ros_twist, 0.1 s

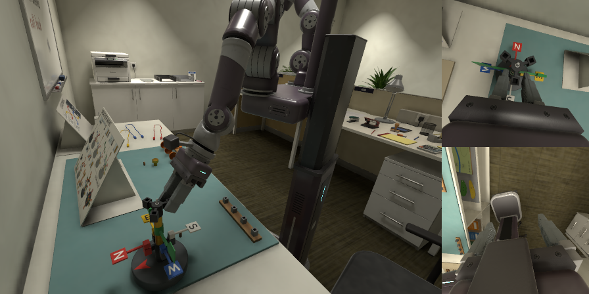R 304 -171 343, 0 0 -100, 0 -100 0, 94. L -8 642 198, 17 54 -83, 95 -30 0, 29. Base. Camera -360 903 528, 58 -72 -39, -76 -65 6

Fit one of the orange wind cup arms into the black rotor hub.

right_twist: {linear: {x: 0.000, y: 0.000, z: 0.000}, angular: {x: 0.00, y: 0.00, z: 0.00}}
right_gripper: {position: 0.094}
left_twist: {linear: {x: -0.020, y: -0.057, z: 0.127}, angular: {x: 0.00, y: 0.00, z: 0.00}}
left_gripper: {position: 0.029}
cmd_vel: {linear: {x: 0.000, y: 0.000}, angular: {z: 0.00}}
